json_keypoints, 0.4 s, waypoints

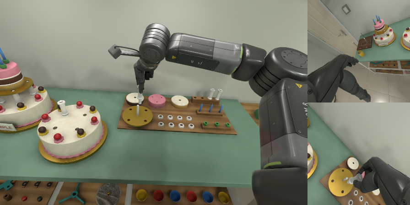R 563 -309 176, 0 -1 -100, 94 -34 0, 5, tips 15 33 124, 16 60 126, 7 45 64, -10 42 58, -22 42 52. L 462 372 356, 0 0 -100, -100 0 0, 96, tips 15 12 123, 21 -106 124, 4 -106 125, -13 -107 122, -28 -104 102. Base. Head -35 30. Camera 140 -51 476, 63 -50 -59, -57 -82 8
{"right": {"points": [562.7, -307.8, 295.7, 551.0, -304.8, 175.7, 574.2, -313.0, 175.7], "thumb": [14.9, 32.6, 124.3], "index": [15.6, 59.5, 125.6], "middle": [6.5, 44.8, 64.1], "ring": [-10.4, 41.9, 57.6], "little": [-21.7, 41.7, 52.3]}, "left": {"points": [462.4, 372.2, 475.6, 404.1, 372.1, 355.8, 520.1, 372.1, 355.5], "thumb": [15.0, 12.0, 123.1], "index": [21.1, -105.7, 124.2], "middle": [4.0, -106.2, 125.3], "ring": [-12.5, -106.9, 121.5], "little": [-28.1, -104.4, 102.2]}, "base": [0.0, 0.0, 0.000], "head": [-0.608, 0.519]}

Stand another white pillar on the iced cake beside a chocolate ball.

{"right": {"points": [582.7, -153.2, 309.7, 573.1, -151.9, 189.6, 593.0, -154.1, 189.7], "thumb": [15.1, 40.4, 121.6], "index": [16.7, 50.9, 123.0], "middle": [6.5, 44.7, 63.9], "ring": [-10.5, 42.1, 57.4], "little": [-21.4, 41.6, 52.2]}, "left": {"points": [462.3, 372.5, 475.6, 404.1, 372.5, 355.7, 520.1, 372.5, 355.5]}, "base": [-0.1, -0.1, 0.000]}
